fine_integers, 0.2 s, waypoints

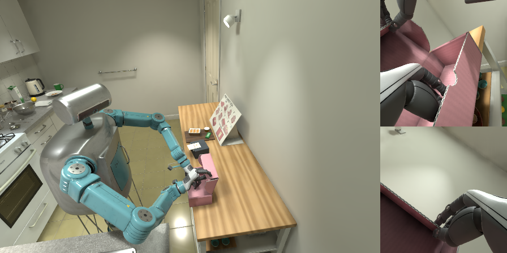R 586 -108 185, 94 18 -29, 28 4 96, 0, tips 16 37 124, 24 50 125, 2 52 126. L 518 -25 16, 8 -14 -99, -70 70 -15, 0, tips 15 -46 118, 23 -54 126, 3 -46 123. Base. Camera 454 -798 911, 7 85 -52, 99 -12 -6
58554,-10771,18529,13145,15763,11841,0,1562,3747,12395,2382,5032,12488,228,5239,12557,51838,-2486,1604,-11865,28788,-2513,0,1471,-4633,11840,2339,-5364,12604,345,-4553,12316,0,0,0

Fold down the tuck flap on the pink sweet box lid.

58926,-10732,17448,13516,16154,11532,0,1534,6033,11409,1988,3732,11885,463,4022,11940,51732,-2155,401,-11954,28846,-2233,0,1096,-4181,11916,2236,-5166,12608,229,-5093,12607,-5,10,1
